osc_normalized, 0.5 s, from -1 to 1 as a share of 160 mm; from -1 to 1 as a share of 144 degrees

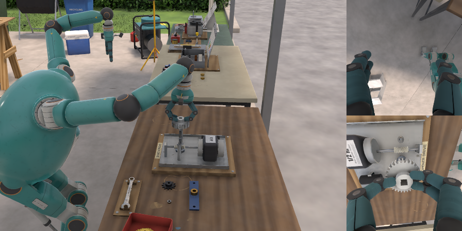R 572 -266 166, -6 2 -100, -95 29 7, 24, tips 0 -22 130, 12 18 131, -12 19 131. L 349 499 237, 0 0 -100, 0 -100 0, 126, tips 0 75 145, 12 -74 147, -12 -74 147. Base. Camera 240 -1543 829, 21 88 -44, 97 -23 0

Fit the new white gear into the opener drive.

[0.002, -0.005, -0.066, -0.003, -0.001, 0.004, 0.86, 0.000, 0.000, 0.000, 0.000, 0.000, 0.000, 0.000, 0.000, 0.000, 0.000, 0.000, 0.000, 0.000, 0.000, 0.000, -1.00, 0.000, 0.000, 0.000, 0.000, 0.000, 0.000, 0.000, 0.000, 0.000, 0.000, 0.000, 0.000]
